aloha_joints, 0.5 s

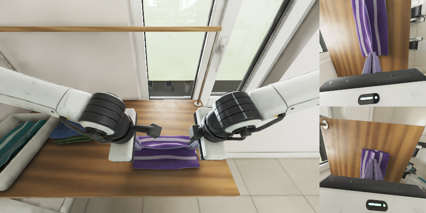R joints 125 33 -126 133 -98 57 8, 386 -117 69, 30 7 -95, -95 0 -30, 3. L joints 111 31 -110 131 -101 70 12, 381 81 70, 30 -7 -95, -95 -2 -30, 3. Torso joints 272. Base. Head 0 42. Camera 153 0 468, 74 0 -67, 0 -100 0
[1.933, 0.538, -1.926, 2.282, -1.766, 1.229, 0.210, 0.02, 2.175, 0.580, -2.199, 2.326, -1.717, 0.996, 0.139, 0.02, 0.272, 0.000, 0.000, 0.000, 0.000, 0.734]

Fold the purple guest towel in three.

[1.876, 0.491, -1.997, 2.378, -1.941, 1.230, 0.394, 0.10, 2.094, 0.545, -2.242, 2.429, -1.945, 1.011, 0.362, 0.14, 0.273, 0.000, 0.000, 0.000, -0.002, 0.733]
